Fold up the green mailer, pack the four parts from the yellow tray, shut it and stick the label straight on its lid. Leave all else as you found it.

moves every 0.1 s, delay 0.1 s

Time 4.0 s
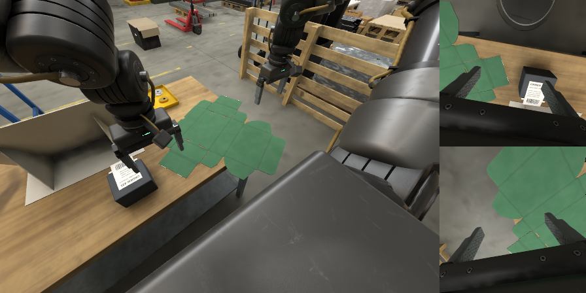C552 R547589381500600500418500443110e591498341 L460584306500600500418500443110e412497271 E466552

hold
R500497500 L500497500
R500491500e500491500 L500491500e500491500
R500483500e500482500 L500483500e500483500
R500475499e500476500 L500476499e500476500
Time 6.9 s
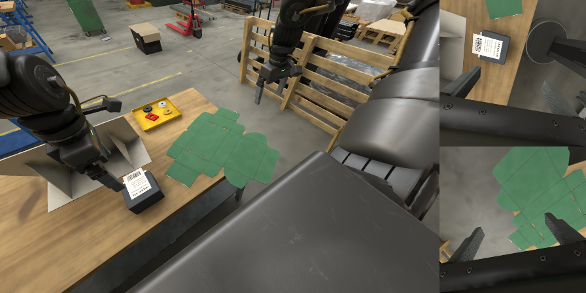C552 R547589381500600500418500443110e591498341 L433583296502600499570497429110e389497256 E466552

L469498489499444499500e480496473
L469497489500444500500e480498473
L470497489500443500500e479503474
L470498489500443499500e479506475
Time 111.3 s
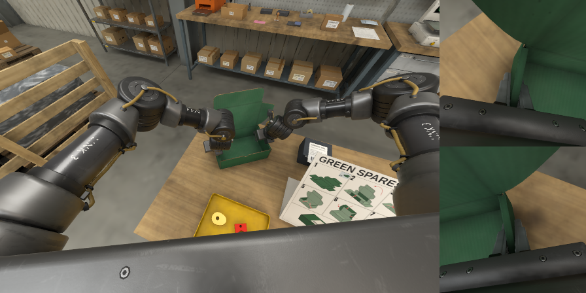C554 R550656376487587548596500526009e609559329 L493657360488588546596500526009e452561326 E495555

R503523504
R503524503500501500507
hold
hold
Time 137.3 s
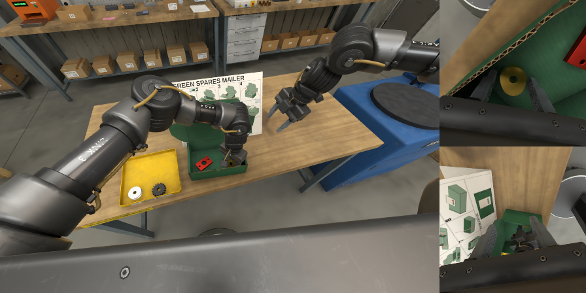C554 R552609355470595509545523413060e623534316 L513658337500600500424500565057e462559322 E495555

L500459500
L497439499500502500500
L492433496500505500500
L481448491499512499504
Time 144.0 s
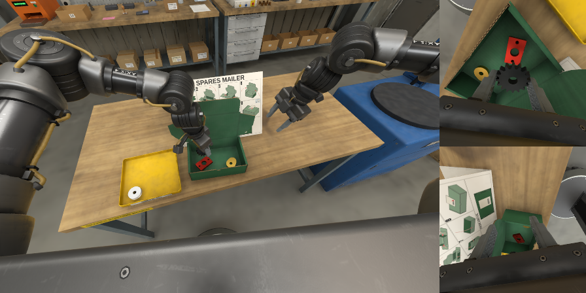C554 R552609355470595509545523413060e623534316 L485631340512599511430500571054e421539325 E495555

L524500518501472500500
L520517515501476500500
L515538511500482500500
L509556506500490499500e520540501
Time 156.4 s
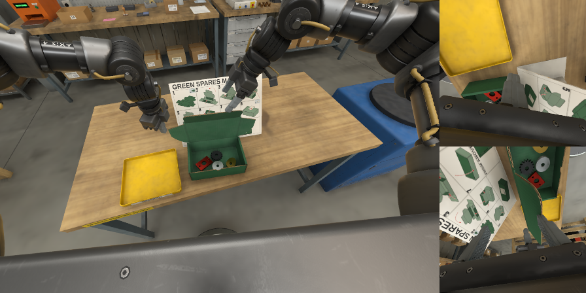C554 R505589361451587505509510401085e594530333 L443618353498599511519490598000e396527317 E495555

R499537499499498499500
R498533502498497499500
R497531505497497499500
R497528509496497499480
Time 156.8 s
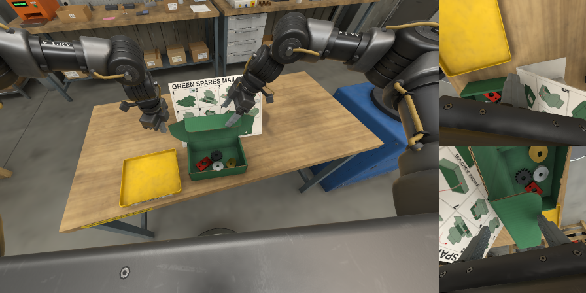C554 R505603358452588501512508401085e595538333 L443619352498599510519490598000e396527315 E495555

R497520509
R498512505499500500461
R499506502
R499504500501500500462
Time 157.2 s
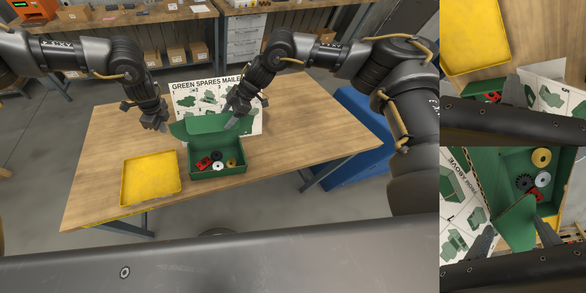C554 R504611361453588496515503401065e591543334 L443619352498599510519490598000e397527315 E495555

R499504500
R499505501501500500490e500499500
R499505502500501500490
R500505501500501500490
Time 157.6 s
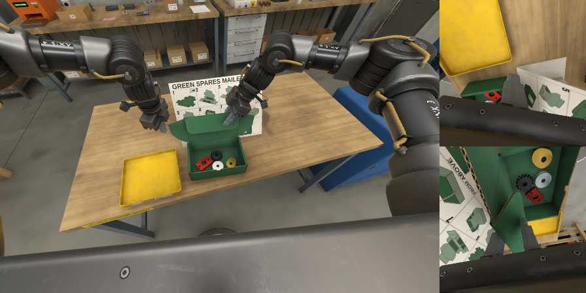C554 R504612361453588496515504401027e591543335 L443618353498599510519490598000e396527316 E495555

R500502501500500500491
R500502500
hold
hold
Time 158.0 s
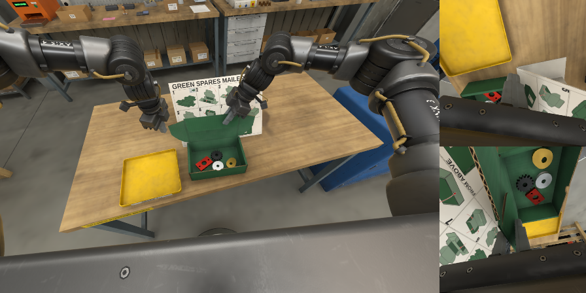C554 R504613361453588495515503401010e590543335 L443618353498599510519490598000e396527316 E495555

R500501501501501500536
hold
hold
hold
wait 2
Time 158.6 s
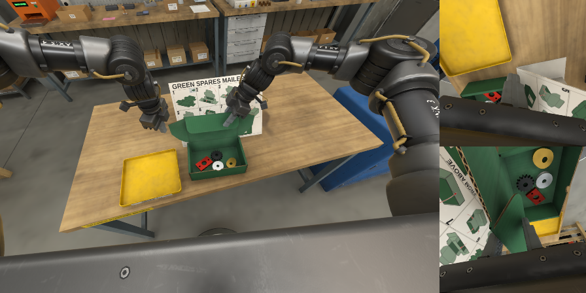C554 R504613361453588496514503401040e591543335 L443618353498599510519490598000e397527316 E495555

hold
hold
R500495499501500500508
R501484496502501500500
R507469494504502499512
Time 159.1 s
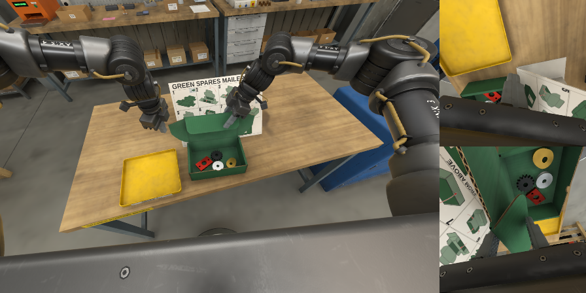C554 R504613361453588497514504401047e591543334 L443618353498599510519490598000e397527315 E495555

R515455494507502496500
R528457500508500493483
R544472509509495490500
R556489517508490487465e519476487
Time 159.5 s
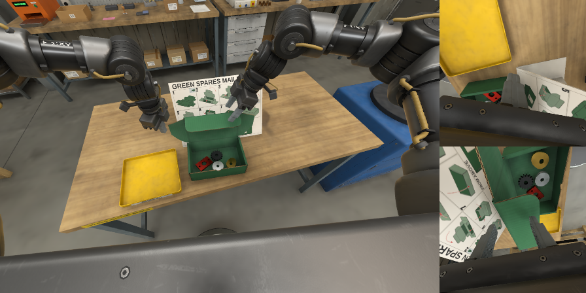C554 R510598359457590505513511401057e596533332 L443618353498599510519490598000e397527315 E495555

R562500521507487486500e517481488
R557510520505487486481e511488492
R546522515504488485500e501495498
R531531510503489485500e491499504
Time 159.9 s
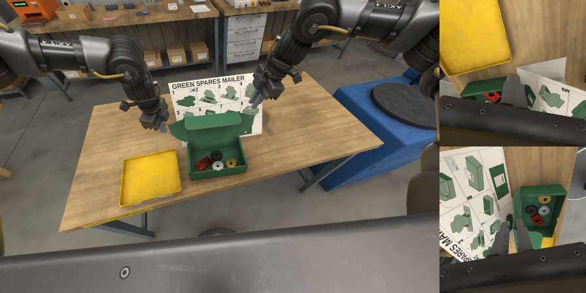C554 R532596366472596509530517406008e603525327 L443618352498599510519490598000e396526315 E495555

R515537504502491486500e483505509
R505539500502494487492
R502540498501495487500
R502531498501496490500
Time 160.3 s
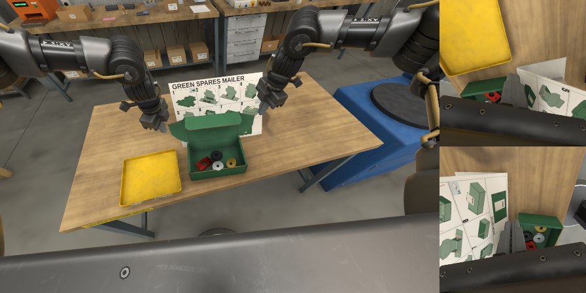C554 R541610369490599510545513411000e598527330 L443618353498599510519490598000e397527316 E495555

R501517499
hold
hold
hold
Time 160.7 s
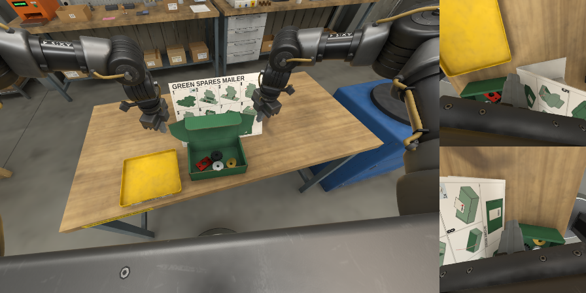C554 R542619369498599510549510413000e593531332 L443618352498599510519490598000e397527315 E495555

hold
hold
hold
R499499500
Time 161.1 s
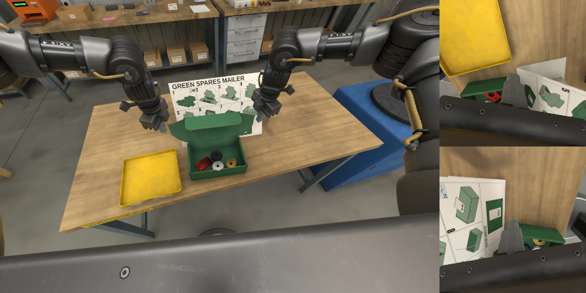C554 R542619369498599510549510413000e593531332 L443618352498599510519490598000e397527315 E495555

hold
hold
hold
R491501500 L508500503
R484501498 L516500504
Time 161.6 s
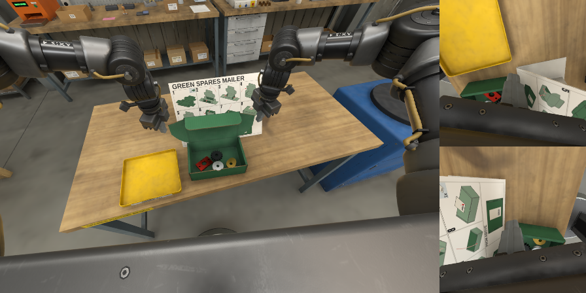C554 R541618369498599510549510413000e592530332 L443618353498599510519490598000e397527315 E495555

R486500492e488494502 L516500497500499500500
R492499485500501500500e496487498 L512499488500498500500
R488498476500505501500e497489498 L519499481501495498500
R482498473500509502500e495495500 L526499480501491498500
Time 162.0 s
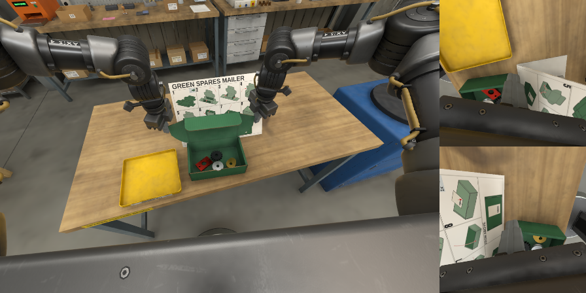C554 R538618366499599511548510413000e589528332 L447618351497599510517491598000e399526316 E495555

R474498478500514503500 L533500486501486497500e520496507
R476502486499518502500 L529503494500482498500e526492507
R473506498499518502500 L528507506500482497500e528497508
R472511506499515502500 L526512515500485498500
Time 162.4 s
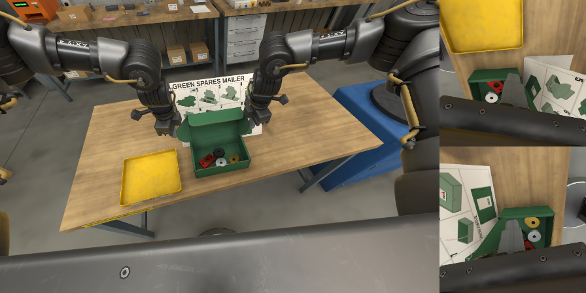C554 R531618358499599511531511406000e586527334 L456618346498599511499489599000e406525319 E495555

R479516507499509502500 L520518514500490498500
R487520502500504501500 L512522507
R495516495 L504516497
R499509487 L502510489
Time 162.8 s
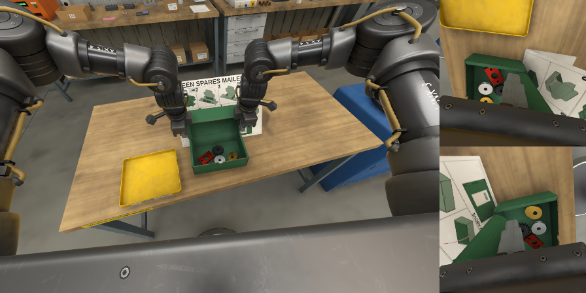C554 R523623359498599510516510402000e578532336 L464623349498599510484490598000e414528321 E495555

R502504482502500500500 L502505482502500500500
R503503478502500500500 L503503479503500501500
R504503477504500501500 L504503477504500501500
R504505476505500501500 L504505476505500501500
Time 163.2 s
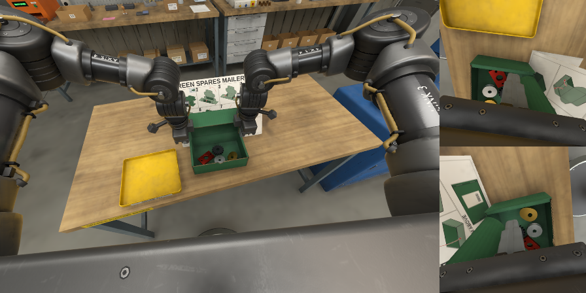C554 R523626353498599512516513402000e580534336 L465626343498599513484487598000e414530322 E495555

R505508475507500501500 L505508475506500501500
R505511475507499501500 L504511475507500501500e515502503
R504513478507500501500 L504513478508500501500e519504504
R503514480507500501500 L503514480508500502500e522508505
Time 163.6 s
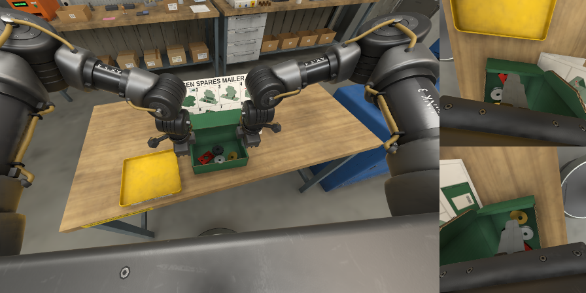C554 R525629343496598521516521404000e582536336 L467629334497598521484479596000e417531323 E495555

R503515483507500500500e486507503 L502514483507500503500e523511506
R504515486507500498500e478502504 L501514486506500503500e530505504
R504513489506500496500e471496503 L499514488504500505500e534498503
R504512490505500495500e470498503 L498513489502500506500e535500501
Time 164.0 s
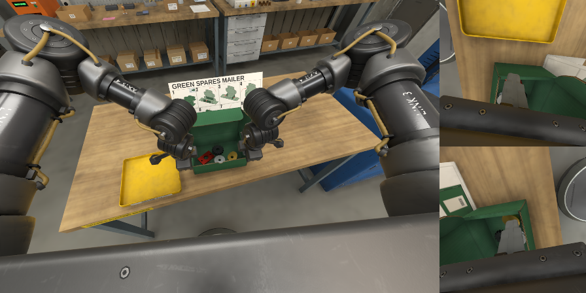C554 R526635336496595531516531406000e576539337 L468635327494595531485469594000e426534325 E495555

R504511493503500495500e476503502 L498512492501500506500
R503512495501500496500e484509502 L499511494500500504500
Re493507501 L500507497
R500503499 L500503499
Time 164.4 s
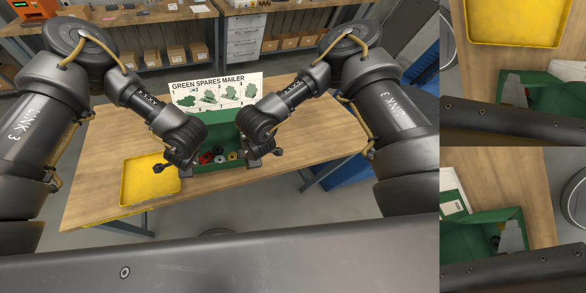C554 R528640334502594535518534408000e567540338 L467640324487594533487466593000e437536326 E495555

hold
hold
hold
hold
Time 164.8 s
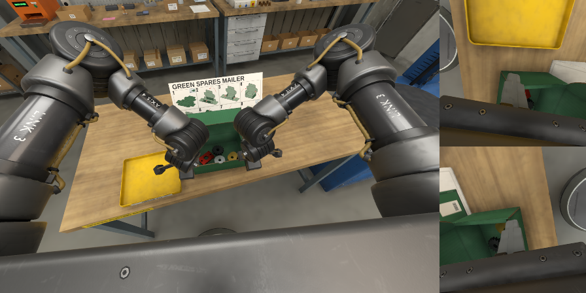C554 R528641333502594535518534408000e566541338 L467641323487594532487466593000e438537326 E495555

R519488506 L484488500
R539477512 L468476500
R554472519500499500500e577474484 L460470507498503500500
R553477524498497500500e581481477 L464473514495506499500
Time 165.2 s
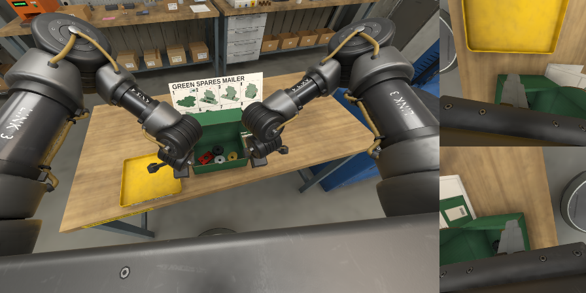C554 R535637335503594535518534408000e576537337 L462637323487594532488466593000e432533325 E495555

R537479534494492499500 L470476525493508499500
R516480542491487498500 L476479532491510498500
R500481545489485498500 L481483536490511498500
R495481545489484498500 L485483538490512498500
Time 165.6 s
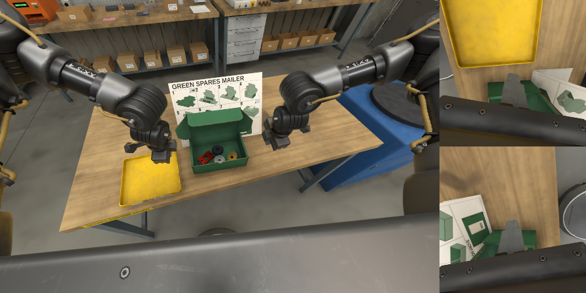C554 R550628348501596528528527408000e601531329 L449627332491596525497475597000e406525319 E495555

R494481545489484499500 L489483537491512498500e485491491
R493483542490485499500 L496484535492511498500e497492496
R485488532494489499500 L506489530494507499500e511495503
R477494521497494499500 L514495523497504499500
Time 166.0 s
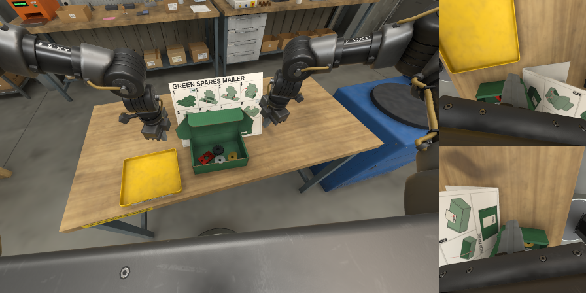C554 R548620366498599513547512413000e598527330 L445620346497599513512487598000e399521315 E495555

R481498510 L512498513
R491499503 L505499505
hold
hold
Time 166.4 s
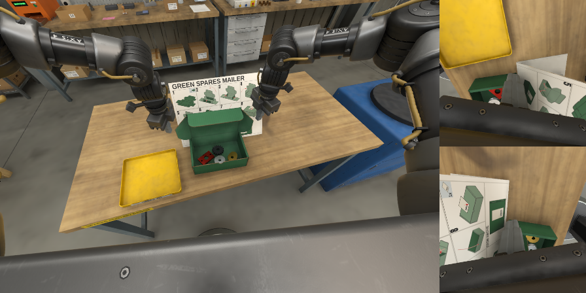C554 R541619371498600510552509415000e589527332 L448619352498599510515490598000e403521316 E495555

hold
hold
hold
R500500500 L500501500
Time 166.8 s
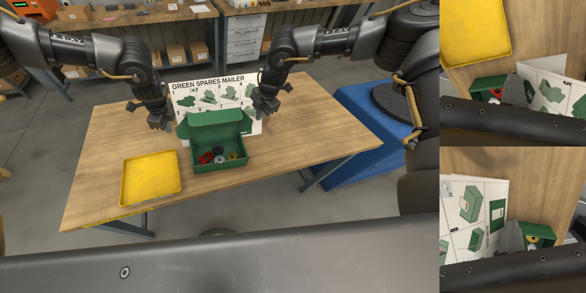C554 R541619371498599510552510415000e589527332 L448618353498599511515490598000e403521317 E495555

L500501500
R501500500
hold
hold
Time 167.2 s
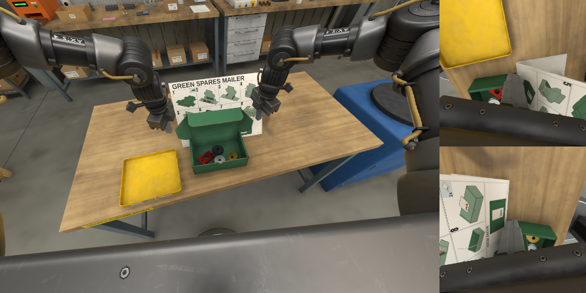C554 R541619371498599510552510415000e589527332 L448619353498599511515490598000e403522317 E495555

hold
R491500493500504501500 L510499498500496500500
R482500487500508501500e491498502 L521499496500492500500
R478500483500513501500 L528500493500487499500
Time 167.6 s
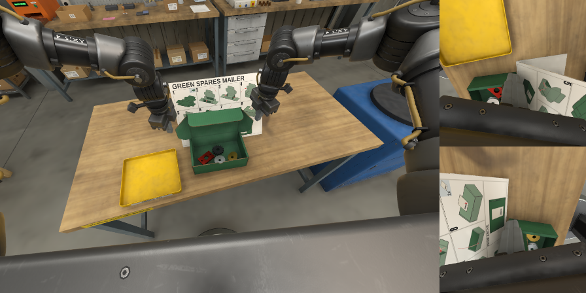C554 R539619370498599510549510413000e589527332 L451619352498599510512490599000e404522317 E495555

R478500484500517502500 L527501494500483498500
R475502490499518502500 L526503500500482498500
R473506497499517502500 L525506508500484498500
R477512501499512501500 L520512510500489499500
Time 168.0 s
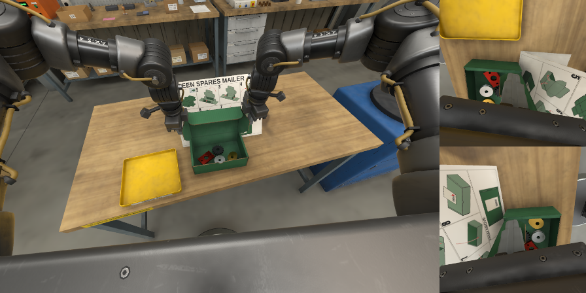C554 R530619365498599510528510405000e584527334 L461619352498599510489490599000e412523320 E495555

R485516501500507501500 L514515507500493499500
R493515498 L508515500
R497511495 L504511496
R499507495 L503507495
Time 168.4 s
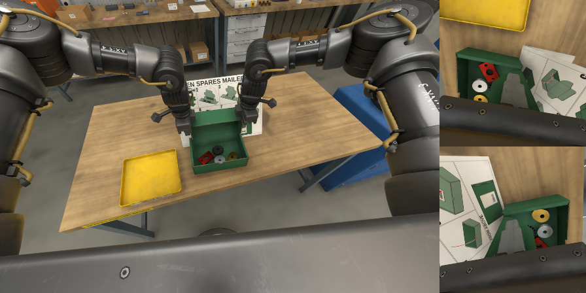C554 R525625364498599510519511402000e578532336 L466624353498600510480490598000e418528323 E495555

hold
hold
L501502500
hold
R500503496500500499500 L501503496500501501500
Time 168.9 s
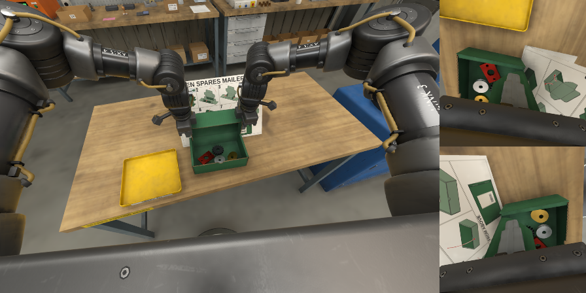C554 R525625364497599511519511402000e579533336 L467625353498599511480489597000e418529323 E495555

R502504488501499500500 L503504489502500501500e503498500
R503506481503499500500 L504506481504500501500e503499500
R504508477505499500500 L505507477505501501500e502499500
R504511476506499500500 L505510475505501502500
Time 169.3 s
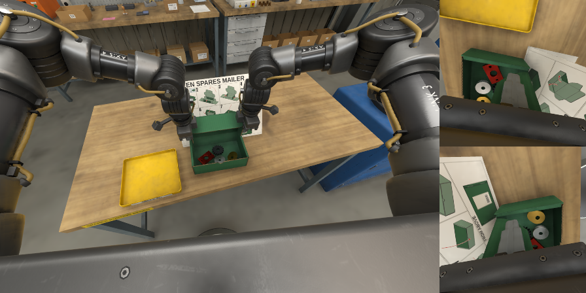C554 R525626359497599515519515403000e581533336 L467626348497599515480485597000e418529323 E495555

R504513476507499501500e505506500 L505512476506501502500
R504514478507499501500e504505500 L505514477507501502500
R504515479506499501500 L505514479507501502500
R504515482506500500500 L503515481506500503500
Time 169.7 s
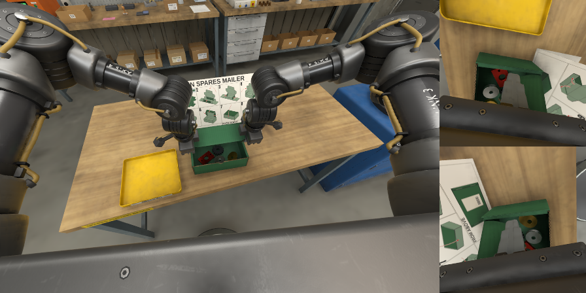C554 R527631350494597525519526405000e585535335 L469631339496597525480475595000e421530324 E495555

R504515485506500498500 L502514485505500504500
R505514488506499496500 L500514487504501505500
R505513490504499495500 L499513489503501507500
R504512492503500495500 L499512490501501507500
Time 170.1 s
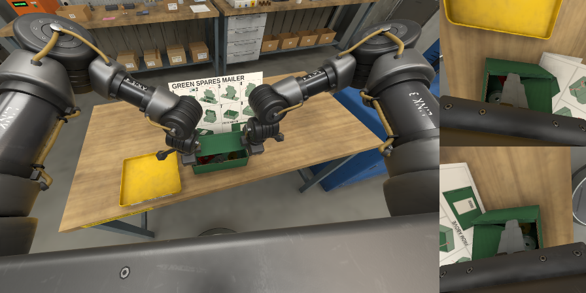C554 R529636344496594533520533408000e582539336 L470636333491595531482468593000e428534325 E495555

R503512494502500495500 L500512493500500505500
R502510497 L500511496
R501507499 L499507499499500502500
hold
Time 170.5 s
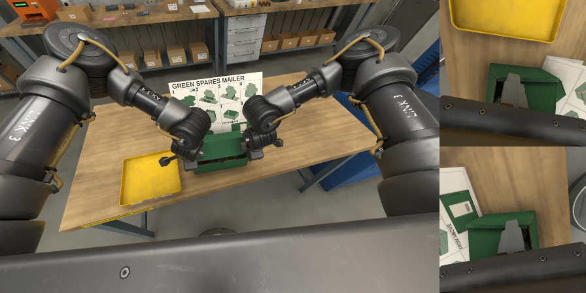C554 R530639343500593536521536409000e576542338 L470639331486593533483465592000e435537326 E495555

hold
R505479500496500501529
R509453500494500503540
R505433500492500506540e540445483
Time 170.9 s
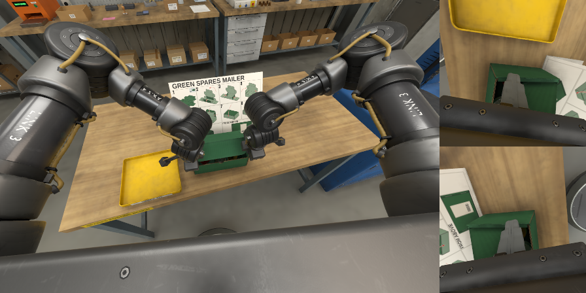C554 R531634342499594534520533408006e578540337 L470639330486593533483465592000e436537326 E495555

R495436496490499509539e535451480
R476459494492499510500
R461487493495500509500
R456507495498500507500
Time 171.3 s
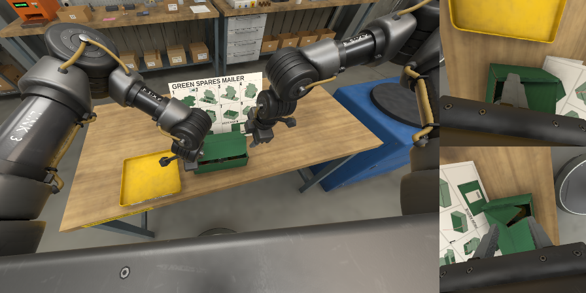C554 R526614341488596524517526405053e590523332 L469640331486593533483465592000e435538326 E495555

R460514500499500506500 L499505500499501500500
R475518506 L499505500499501498500
R488519512501500502500 L498505500500500494500
R496519515 L498506500500500492500
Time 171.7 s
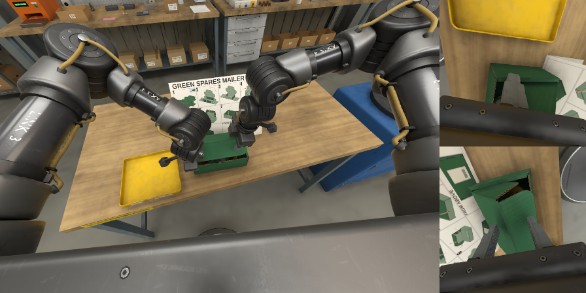C554 R513620341482596523516526405053e581529335 L470640331488593533483465592000e435538326 E495555

R498519512 L498506500500500492500
R499519504501500500500 L499505500500500495500
R501519496
R502519492500500500500e498511502
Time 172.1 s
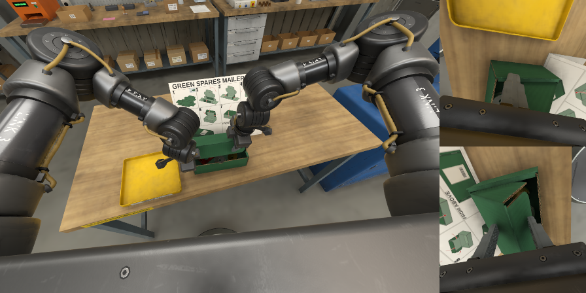C554 R512627344482595525515528405053e580535337 L470640331497594535480465592000e427539326 E495555

R503520491497500500500
R504518488491499498497
R504515485485498497496
R502512483483497497500
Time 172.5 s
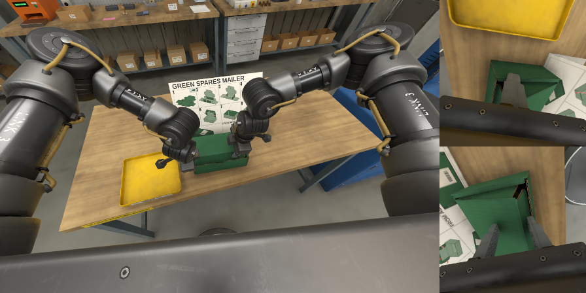C554 R513634340483597518517521404050e579540337 L470640331496594535480465592000e427539326 E495555

R500511484485498497503
R497510488490499498500 L498505500
R495511491494499499500
R493511492496499499500
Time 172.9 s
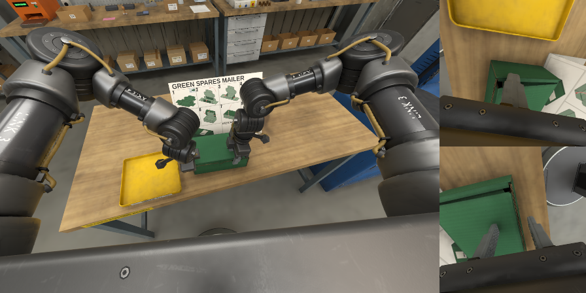C554 R513638334486599501519504402053e578543338 L470640331496594535480465592000e427539326 E495555

R493510493496500499500
R495506496
R497503499499500500500
hold
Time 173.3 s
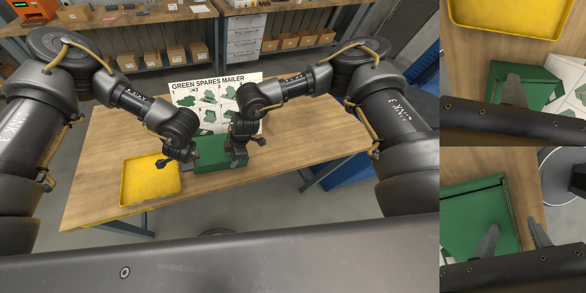C554 R511641332487599498519500402053e575546338 L470640331496594535480465592000e427539326 E495555

hold
R500479504499500501496 L482485498500501500500
R502458510499500501480e510466496 L465465499502502500510e463466490
R507450526 L456451508510505498508e450459484
R511458537500500501474 L460450517517509497512e446465479
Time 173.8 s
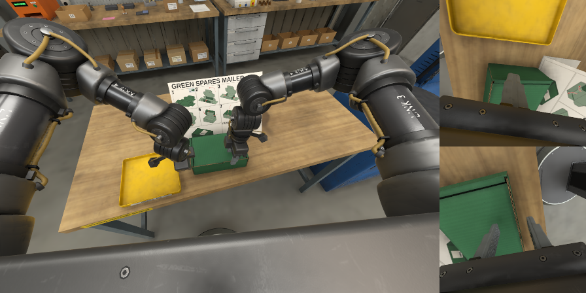C555 R511633333486599497519500402043e577540336 L463634330497593536481465592000e420533323 E495555

R514463546 L464451527522512497500
R516466548499500502482 L468454532524512497512
R515467547 L472458535525512496500
R514469544500501501500 L474462534524512496504
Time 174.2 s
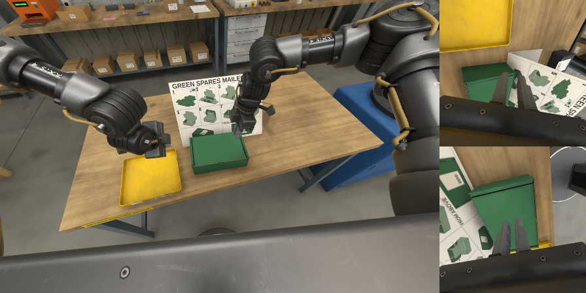C554 R517617350484599497520500402003e583529335 L449614339507581559491442581018e396523314 E495555

R507478529 L477471534522511497500
R502490513 L482480536521510497500
L487486539520509497500
L491490544520509497500e465562456
